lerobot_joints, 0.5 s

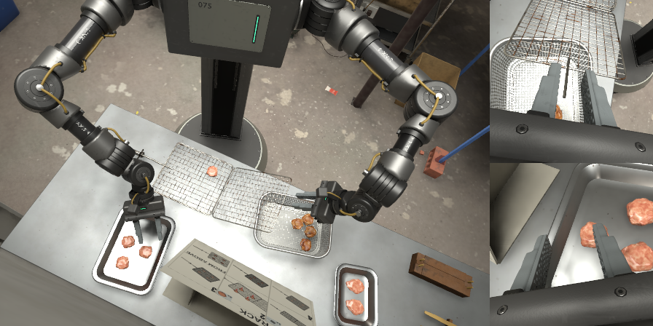R joints 83 29 -122 96 -14 -41 -60, 657 -157 76, 71 22 -67, 29 -96 0, 45. L joints 94 47 -108 84 -57 43 -153, 528 266 187, -20 -64 -74, -95 31 0, 23. Torso joints 782. Base. Camera 876 32 1137, -43 6 -90, -8 99 11
{"right_j1.pos": 83.2, "right_j2.pos": 29.1, "right_j3.pos": -122.2, "right_j4.pos": 95.8, "right_j5.pos": -14.2, "right_j6.pos": -41.0, "right_j7.pos": -60.4, "right_grip.pos": 41, "left_j1.pos": 93.6, "left_j2.pos": 47.1, "left_j3.pos": -108.2, "left_j4.pos": 84.4, "left_j5.pos": -56.9, "left_j6.pos": 42.8, "left_j7.pos": -152.8, "left_grip.pos": 21, "t1.pos": 781.6, "forward.pos": 0.0, "left.pos": 0.0, "turn_left.pos": 0.0}

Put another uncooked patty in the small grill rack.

{"right_j1.pos": 81.8, "right_j2.pos": 28.6, "right_j3.pos": -122.3, "right_j4.pos": 88.3, "right_j5.pos": -11.7, "right_j6.pos": -36.1, "right_j7.pos": -62.7, "right_grip.pos": 48, "left_j1.pos": 93.6, "left_j2.pos": 47.0, "left_j3.pos": -108.2, "left_j4.pos": 84.2, "left_j5.pos": -56.9, "left_j6.pos": 42.8, "left_j7.pos": -152.9, "left_grip.pos": 21, "t1.pos": 781.7, "forward.pos": 0.0, "left.pos": 0.0, "turn_left.pos": 0.0}
